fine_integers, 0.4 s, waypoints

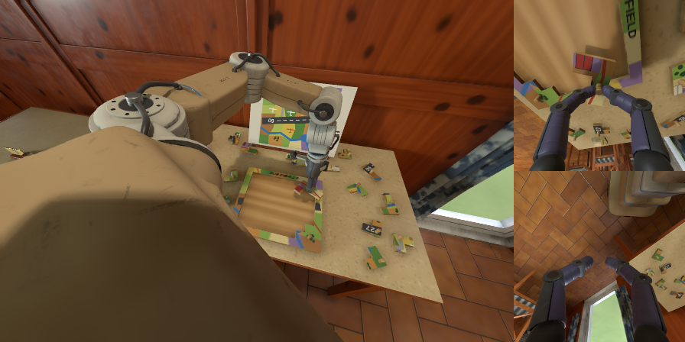R 320 -342 318, 0 0 -100, 0 100 0, 18, tips 0 -17 146, 0 17 147. L 409 267 82, 7 -13 -99, 88 48 0, 6, tips 0 12 145, 0 -11 146. Base. Head 59 51. Camera 58 65 613, 32 54 -78, 86 -51 0
32007,-34209,31824,-13,-31407,-51,1755,0,-1741,14593,0,1675,14665,40874,26716,8210,15320,25976,-1106,644,0,1173,14546,0,-1130,14583,0,0,0,10366,8947

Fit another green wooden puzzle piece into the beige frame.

32010,-34172,31835,-13,-31410,-26,1791,0,-1764,14601,0,1663,14651,38886,34401,7368,8618,28789,-615,0,0,124,14081,0,347,13920,-3,3,2,10366,8947
